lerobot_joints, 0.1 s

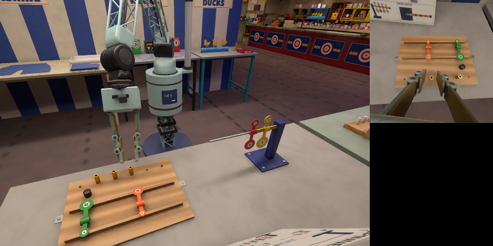R joints 27 44 99 30 15 -44, 891 -382 95, 42 -6 -91, -17 -99 -1, 39. Torso joints 143. Camera 1449 -385 547, -80 31 -52, 36 93 1
{"j1.pos": 26.6, "j2.pos": 44.1, "j3.pos": 98.7, "j4.pos": 29.9, "j5.pos": 15.2, "j6.pos": -44.2, "grip.pos": 22, "t1.pos": 143.4}

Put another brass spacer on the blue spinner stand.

{"j1.pos": 26.6, "j2.pos": 44.8, "j3.pos": 99.3, "j4.pos": 31.7, "j5.pos": 13.2, "j6.pos": -45.6, "grip.pos": 22, "t1.pos": 143.5}
